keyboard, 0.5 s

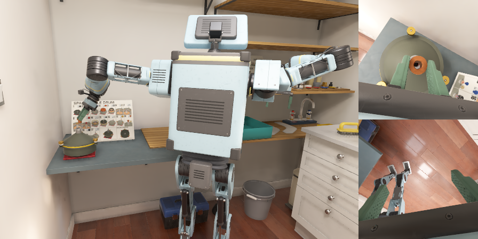R 598 242 1313, 0 100 0, 95 0 -31, 110. L -575 338 1272, -49 80 -34, -56 0 83, 30. Base. Camera 1359, 1 25 97, 100 -3 0

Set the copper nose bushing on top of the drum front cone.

L> a8 f21 s4 x13
